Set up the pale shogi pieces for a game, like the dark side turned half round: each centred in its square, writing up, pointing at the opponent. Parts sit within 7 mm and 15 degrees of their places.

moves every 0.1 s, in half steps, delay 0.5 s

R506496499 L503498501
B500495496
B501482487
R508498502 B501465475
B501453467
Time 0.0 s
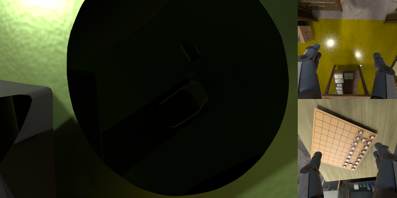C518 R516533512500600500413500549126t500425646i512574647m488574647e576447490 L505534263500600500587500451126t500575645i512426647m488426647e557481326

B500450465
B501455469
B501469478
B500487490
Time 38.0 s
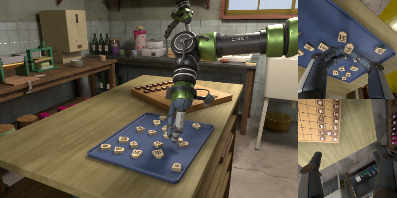C518 R538524573479596516430474566126t500425646i512574647m488574647e607450526 L521575405483599503505504400014t500516645i512484647m488487646e608499390

L555484644536420475500
L555494644533418470500m500501500
L555498644529414466500
L556502645522410463500
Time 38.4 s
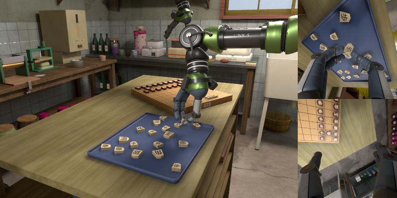C518 R537524573479596516430474566126t500425646i512574647m488574647e607450526 L528572424473596510542521412014t500516645i512484647m488487646e608499389

L555502646516408461500
L556500648506404461500
L555500646500402463500
L554498645495400466500
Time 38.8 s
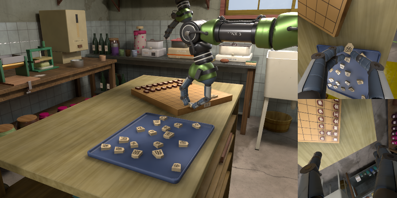C518 R537524573479596516430474566126t500425646i512574647m488574647e607450526 L539568453476595519583531453013t500516645i512484647m488488646e603499394

L552498636494404472500
L546496621493412480500
L538498601494424485500
L529508578493440490500
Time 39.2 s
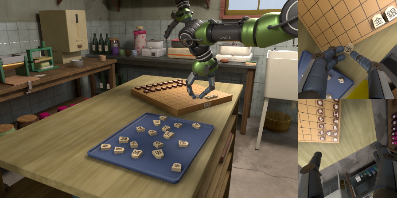C518 R537524573479596516430474566126t500425646i512574647m488574647e607450526 L549569478486598517599513506013t500516645i512484647m488488646e596497403

L519518556495456494500
L512526533496474498500
L508528517496486498500
L504524505t500498500i500504498
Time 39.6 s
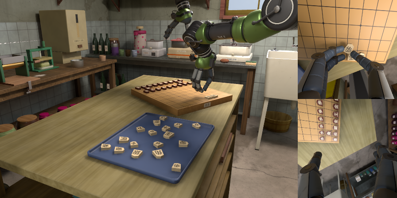C518 R537524573479596515430474566126t500425646i512574647m488574647e607450526 L558569501496600506581499559013t500516645i512484647m488488646e592494416

L501516502m500499500
hold
L500502497i500503499
hold
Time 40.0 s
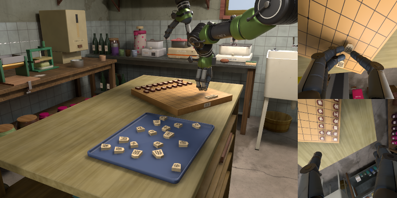C518 R538524573479596515430474566126t500425646i512574647m488574647e607450526 L562571512500600501560499580013t500516645i512484647m488488646e591491424

hold
hold
hold
L500498497
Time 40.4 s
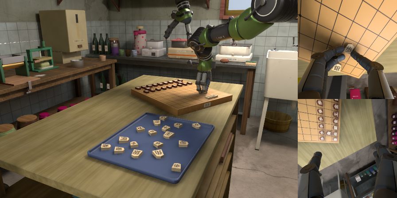C518 R537524573478596515430474566126t500425646i512574647m488574647e607450526 L563575513500600499558500582013t500516645i512485646m488488646e590489426

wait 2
Lt500499500i500502500
L500498497500498500500t500501500i500501500
Lt500502500i500499500m500498500
L500496497t500503500i500497500m500497500
L500486497t500504500i500496500m500495500
L501476494t500504500i500496500m500494500
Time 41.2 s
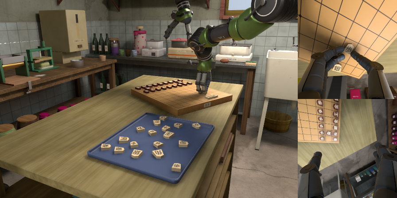C518 R537524573478596515430474566126t500425646i512574647m488574647e607450526 L563575513500600500558500582013t500516645i512484646m488487646e589489426

L499466486501498502500m500495501
L495464474500494500500m500496501
L486472451500488500500i500499500
L478486427500480500500
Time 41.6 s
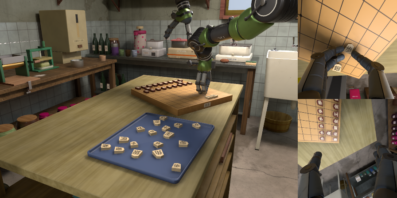C518 R537524573478596515430474566126t500425646i512574647m488574647e607450526 L562575513500600500557500582017t500518646i512483646m488486646e590490426

L470496400500470500500
L463498380500462500500
L458500364500456500500
L456500355500452500500
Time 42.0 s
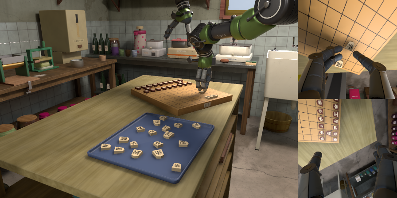C518 R537524573478596515430474566126t500425646i512574647m488574647e607450526 L562570511500600500556500583025t500522646i512479646m488480646e591491422

L457500352500448500500
L456500351498446501500
L456500351498442501500
L456500351498440501500
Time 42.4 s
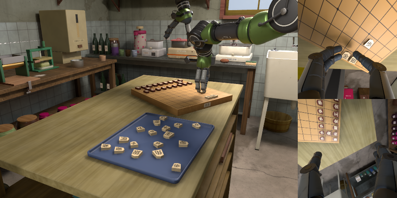C518 R537524573479596515430474566126t500425646i512574647m488574647e607450526 L557569496500600500543500590026t500522646i512479646m488479646e596496409

L456502351498436501500
L453508350498432501500
L453516350498430501500
L454522349498428501500
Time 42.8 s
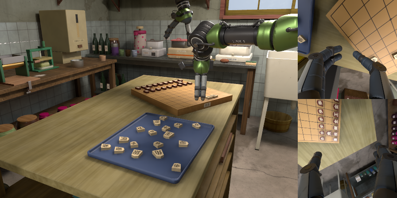C518 R537524573479596515430474566126t500425646i512574647m488574647e607450526 L550569475501600501518499598026t500522646i512479646m488479646e606499392

L454526349496426501500
L454526349496424501500
L453522350497424500500
L453514350498424501500
